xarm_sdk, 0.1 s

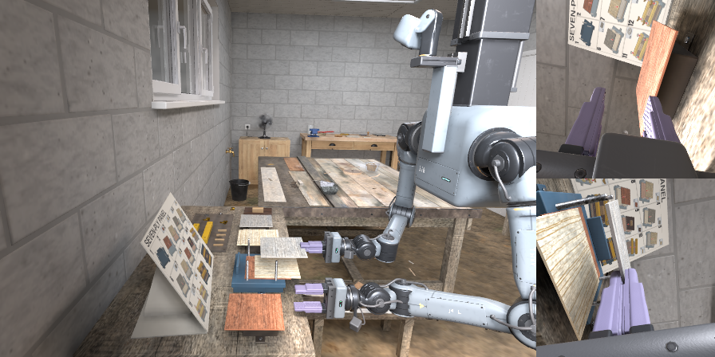R 458 -80 114, 100 0 0, 0 0 100, 2. L 503 159 80, 100 0 0, 0 0 -100, 42. Base. Camera 624 915 597, -4 -97 -24, -100 3 3
right.set_servo_cartesian([458.2, -80.1, 113.8, 90.2, 0.1, 90.1])
right.set_gripper_position(18)
left.set_servo_cartesian([503.1, 159.2, 79.9, -90.0, -0.2, -89.8])
left.set_gripper_position(380)
base.move(0.0, 0.0, 0.0)

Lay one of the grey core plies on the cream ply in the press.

right.set_servo_cartesian([459.1, -80.7, 97.8, 90.1, 0.1, 90.1])
right.set_gripper_position(0)
left.set_servo_cartesian([503.2, 159.2, 80.0, -90.0, -0.2, -89.8])
base.move(0.0, 0.1, 0.0)
